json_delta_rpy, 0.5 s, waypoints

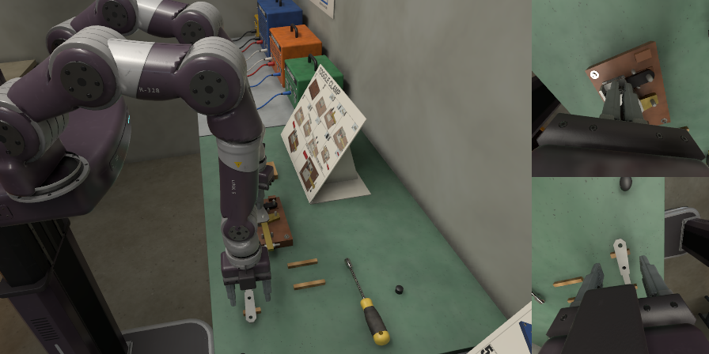R 371 -245 59, 1 0 -100, -100 5 -1, 63. L 430 65 53, 0 0 -100, 85 -53 0, 9. Base. Camera 359 -769 758, 10 80 -59, 99 -16 -6

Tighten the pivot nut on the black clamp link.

{"right": {"position": {"x": 0.1, "y": 0.2, "z": 0.0}}, "left": {"position": {"x": 0.4, "y": 0.2, "z": 0.2}, "rotation": {"roll": 0.0, "pitch": 0.1, "yaw": 2.2}, "grip": 0.20}, "base": {"forward": 0.1, "left": 0.1, "turn_left": 0.0}}
